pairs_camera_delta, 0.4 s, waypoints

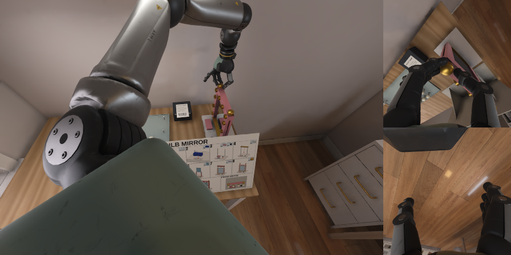R 263 923 700, 8 67 74, 73 -54 42, 126, tips 0 -79 143, 23 77 145, 0 78 144, -23 78 145. L 149 -221 756, 0 60 80, 74 54 -40, 26, tips 0 22 145, 23 -8 146, 0 -21 147, -23 -84 143. Base. Head 49 53. Camera 1526, 0 -60 -80

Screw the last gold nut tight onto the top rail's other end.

R: position x=+0 y=+0 z=+0 rotation rx=+0.0 ry=+0.1 rz=-0.1 thumb thumb_x=+0 thumb_y=-1 thumb_z=-1 index index_x=+0 index_y=+0 index_z=+0 middle middle_x=+0 middle_y=+0 middle_z=+0 ring ring_x=+0 ring_y=+0 ring_z=+0 | L: position x=+3 y=+3 z=-2 rotation rx=-0.1 ry=-30.8 rz=-41.1 grip=+9 thumb thumb_x=+0 thumb_y=+5 thumb_z=+0 index index_x=+0 index_y=-21 index_z=+0 middle middle_x=+0 middle_y=-4 middle_z=+0 ring ring_x=+0 ring_y=-13 ring_z=-9 | base forward=+0 left=+0 turn_left=+0.0 | head pan=-0.1 tilt=+0.0
